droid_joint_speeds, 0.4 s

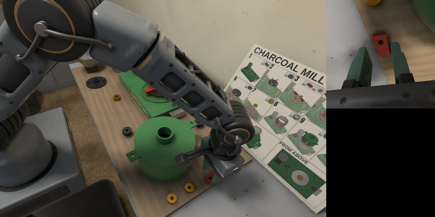R joints 32 42 90 0 48 -27, 495 -267 59, 0 0 -100, 7 100 0, 32. Torso joints 474. Base. Camera 243 -420 521, 37 64 -67, 87 -50 1

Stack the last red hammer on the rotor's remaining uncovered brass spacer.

[0.00, 0.06, -0.02, 0.00, -0.05, 0.00, 0.66, 0.000, 0.000, 0.000, 0.000]
